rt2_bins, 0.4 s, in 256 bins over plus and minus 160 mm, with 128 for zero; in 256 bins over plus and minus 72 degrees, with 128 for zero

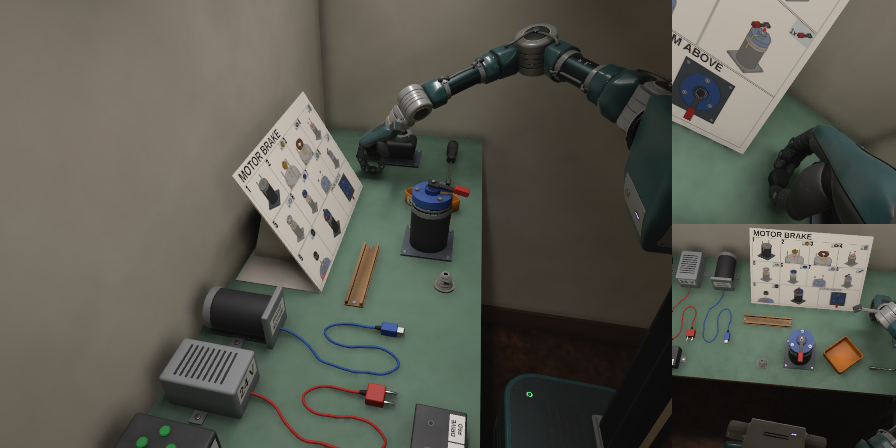R 647 -306 32, 0 1 -100, 99 -13 0, 18, tips 15 30 124, 23 63 125, 6 62 125, -10 41 58, -21 40 53. Base. Camera 422 813 682, 23 -77 -59, -96 -26 -4

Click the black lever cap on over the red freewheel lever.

0 109 154 181 128 128 131 247 127 127 128 128 128 128 128 128 128 127 130 126 128 129 127 128 128 128
